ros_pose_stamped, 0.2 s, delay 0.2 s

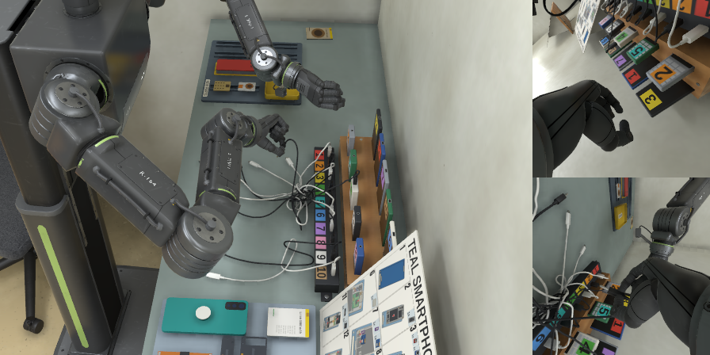R 429 45 162, 74 3 -67, -5 100 -1, 0, tips 15 30 90, 16 47 92, 6 37 53, -8 36 47, -19 35 43. L 553 207 190, 96 23 -14, -23 97 0, 6, tips 14 -26 90, 15 -53 92, 5 -37 62, -9 -34 55, -18 -32 50. Base. Camera 492 -991 1109, -7 70 -71, 99 11 0
right_pose: {position: {x: 0.4292, y: 0.0449, z: 0.1616}, orientation: {x: -0.022, y: 0.913, z: 0.007, w: 0.408}}
right_gripper: {position: 0.0000}
right_thumb: {thumb_x: 0.0149, thumb_y: 0.0297, thumb_z: 0.0899}
right_index: {index_x: 0.0159, index_y: 0.0465, index_z: 0.0916}
right_middle: {middle_x: 0.0056, middle_y: 0.0375, middle_z: 0.0528}
right_ring: {ring_x: -0.0082, ring_y: 0.0364, ring_z: 0.0472}
right_little: {little_x: -0.0185, little_y: 0.0347, little_z: 0.0431}
left_pose: {position: {x: 0.5530, y: 0.2069, z: 0.1904}, orientation: {x: -0.087, y: 0.751, z: 0.076, w: 0.650}}
left_gripper: {position: 0.0057}
left_thumb: {thumb_x: 0.0142, thumb_y: -0.0264, thumb_z: 0.0905}
left_index: {index_x: 0.0151, index_y: -0.0529, index_z: 0.0921}
left_middle: {middle_x: 0.0050, middle_y: -0.0366, middle_z: 0.0621}
left_ring: {ring_x: -0.0087, ring_y: -0.0341, ring_z: 0.0554}
left_little: {little_x: -0.0183, little_y: -0.0325, little_z: 0.0499}
base: {forward: 0.0000, left: 0.0000, turn_left: 0.000}

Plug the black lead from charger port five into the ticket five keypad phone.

right_pose: {position: {x: 0.5160, y: 0.0786, z: 0.1740}, orientation: {x: -0.025, y: 0.839, z: 0.011, w: 0.543}}
right_gripper: {position: 0.0005}
right_thumb: {thumb_x: 0.0157, thumb_y: 0.0364, thumb_z: 0.0870}
right_index: {index_x: 0.0170, index_y: 0.0396, index_z: 0.0877}
right_middle: {middle_x: 0.0056, middle_y: 0.0375, middle_z: 0.0527}
right_ring: {ring_x: -0.0082, ring_y: 0.0366, ring_z: 0.0471}
right_little: {little_x: -0.0175, little_y: 0.0348, little_z: 0.0433}
left_pose: {position: {x: 0.5530, y: 0.2068, z: 0.1904}, orientation: {x: -0.087, y: 0.751, z: 0.076, w: 0.650}}
left_gripper: {position: 0.0059}
left_thumb: {thumb_x: 0.0142, thumb_y: -0.0261, thumb_z: 0.0904}
left_index: {index_x: 0.0150, index_y: -0.0533, index_z: 0.0914}
left_middle: {middle_x: 0.0047, middle_y: -0.0367, middle_z: 0.0620}
left_ring: {ring_x: -0.0088, ring_y: -0.0345, ring_z: 0.0547}
left_little: {little_x: -0.0177, little_y: -0.0326, little_z: 0.0493}
base: {forward: -0.0001, left: -0.0002, turn_left: 0.000}
